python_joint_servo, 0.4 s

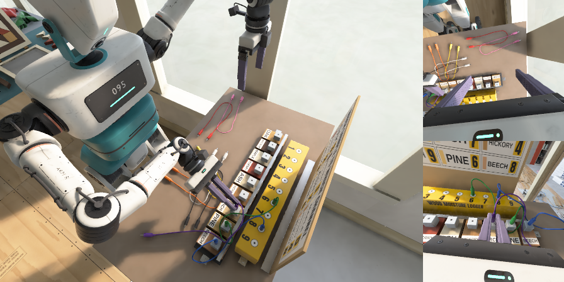R joints 83 11 -112 106 20 -91 -66, 551 -25 82, 85 -8 -51, -9 -100 0, 12. L joints -23 127 36 102 124 -90 31, 405 345 294, 0 0 -100, 0 100 0, 128. Torso joints 342. Base. Camera 655 -271 788, -35 49 -80, 84 53 -4
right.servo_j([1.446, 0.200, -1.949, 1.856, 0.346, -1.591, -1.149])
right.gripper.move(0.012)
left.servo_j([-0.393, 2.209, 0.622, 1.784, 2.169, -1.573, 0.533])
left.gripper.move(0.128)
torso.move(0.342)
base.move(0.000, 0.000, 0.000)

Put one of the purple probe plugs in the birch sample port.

right.servo_j([1.434, 0.212, -1.929, 1.811, 0.414, -1.521, -1.189])
right.gripper.move(0.000)
left.servo_j([-0.405, 2.217, 0.624, 1.771, 2.172, -1.571, 0.527])
